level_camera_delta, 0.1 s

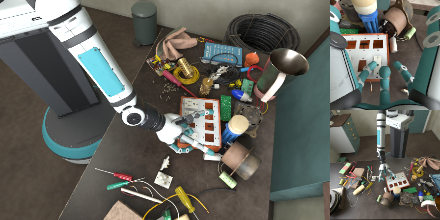R 109 638 240, 75 65 -9, -59 62 -52, 98, tips 0 -118 127, 111 -37 129, 18 26 150, 12 -17 93, -30 -9 150. Camera 723, 2 87 49, 100 -2 0

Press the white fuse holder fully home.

R500500496500500500502t500500500i500500500m501502500r500500500l498499500
